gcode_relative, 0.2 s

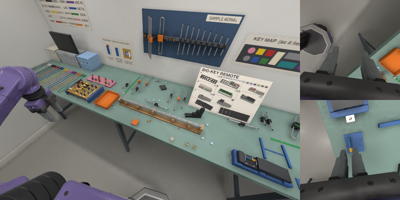R 367 -684 920, 0 1 -100, 98 -18 0, 14. L 330 540 1092, 0 0 -100, 94 34 0, 50. Base. Head 14 46. Camera 128 20 1522, 68 17 -72, 25 -97 0

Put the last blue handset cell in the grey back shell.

T1 G91 G1 X0.2 Y0.2 Z-0.5
